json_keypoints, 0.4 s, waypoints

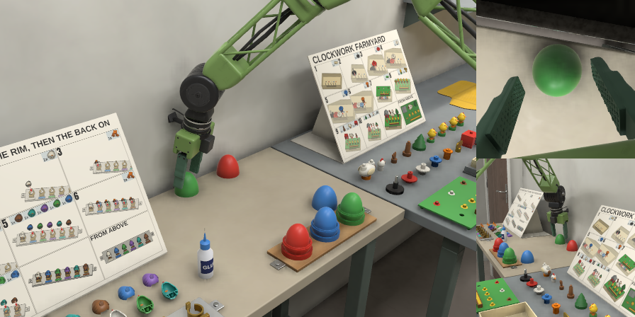R 1008 -33 40, 21 -3 -98, -17 -98 0, 72. Base. Camera 636 1064 699, 19 -86 -47, -97 -22 1
{"arm": {"points": [983.2, -29.2, 157.8, 1015.8, 12.1, 40.6, 999.9, -78.5, 40.3]}, "base": [0.0, 0.0, 0.000]}

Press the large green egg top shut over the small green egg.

{"arm": {"points": [983.1, -29.2, 129.5, 1015.9, 12.1, 12.3, 1000.1, -78.5, 12.1]}, "base": [0.1, 0.1, 0.000]}
